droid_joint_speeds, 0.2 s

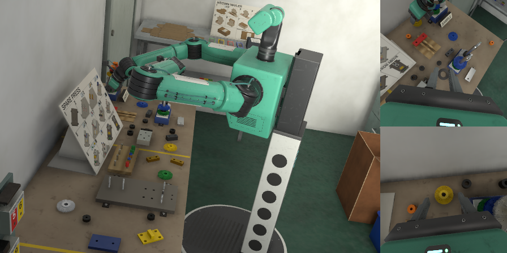R joints 85 12 -100 67 -113 49 43, 801 22 852, 53 23 -82, 39 -92 -1, 73. L joints 106 47 -104 136 -112 58 56, 476 88 986, 43 -38 -82, -67 -74 0, 26. Torso joints 578. Base. Camera -195 1773 1771, 25 -85 -46, -92 -35 15

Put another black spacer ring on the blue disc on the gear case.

[0.00, 0.00, 0.00, 0.00, -0.01, 0.00, 0.00, 0.34, -0.02, -0.72, 0.17, -0.23, -0.04, 0.19, 0.50, 0.99, 0.003, 0.000, 0.000, 0.00]
